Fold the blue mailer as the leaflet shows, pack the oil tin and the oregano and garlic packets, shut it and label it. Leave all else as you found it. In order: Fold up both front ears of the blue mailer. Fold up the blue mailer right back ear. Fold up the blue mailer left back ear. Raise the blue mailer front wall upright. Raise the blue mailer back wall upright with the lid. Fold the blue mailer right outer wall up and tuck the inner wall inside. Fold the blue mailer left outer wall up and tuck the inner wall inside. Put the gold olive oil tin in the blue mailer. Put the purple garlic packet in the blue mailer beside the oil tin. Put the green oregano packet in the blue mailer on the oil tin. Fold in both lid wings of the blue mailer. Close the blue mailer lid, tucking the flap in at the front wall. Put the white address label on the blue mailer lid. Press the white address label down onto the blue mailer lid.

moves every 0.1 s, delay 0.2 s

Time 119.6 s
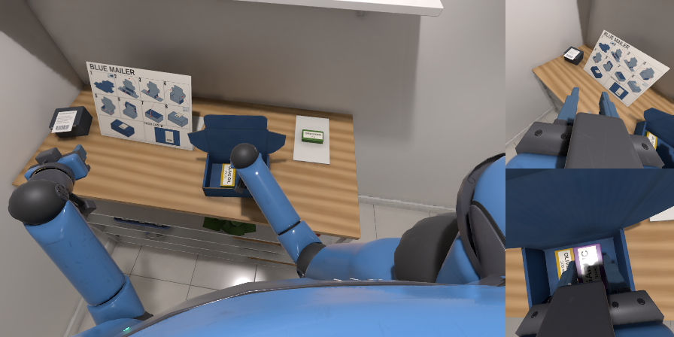C558 R493689373501588547600500497049e535650280 L385626341461550577589500545040e436652246

R502522500
R502531499
R501535499
R500533499
R500528500
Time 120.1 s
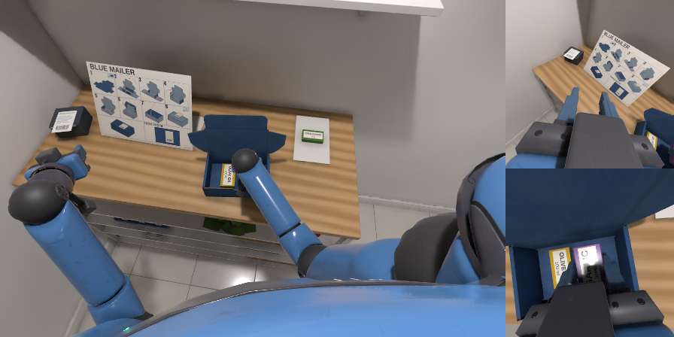C558 R494698373502588547600499498049e536650279 L385626341461550577589500545040e436652246

R500520500
R500513500500500500513
R500506499
hold
hold
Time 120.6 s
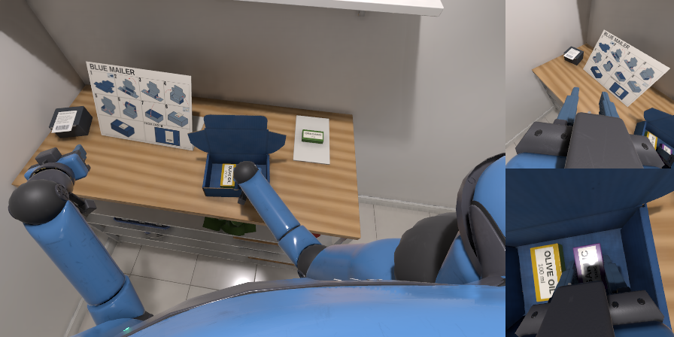C558 R494712373502588547600499498049e536650279 L385626341461550577589500545040e436652246

R500500500
hold
hold
hold
R500487500
R500473500
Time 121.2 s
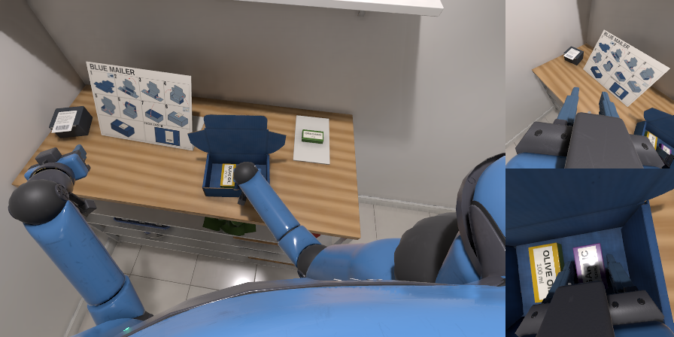C558 R494712373502588547600499498062e536650279 L385626341461550577589500545040e436652246

R501458500
R504448500501500500510
R513445503504500500500
R524448505508499500500
R533451507510499500500
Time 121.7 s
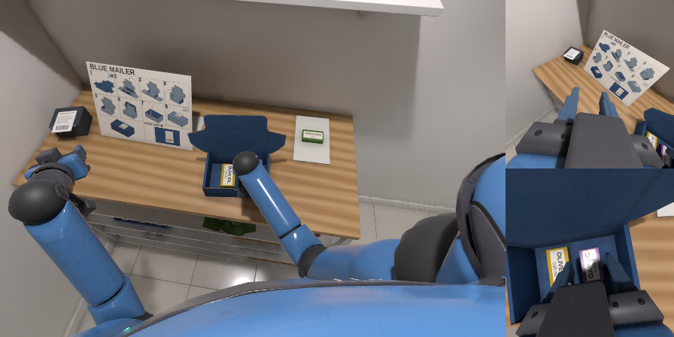C558 R495695373501588548600500498062e536651278 L385626341461550577589500545040e436652246

R537453507511499500500
R538454507512499500500
R538454508512499500500
R537453507512499499500
R537453507512499499500
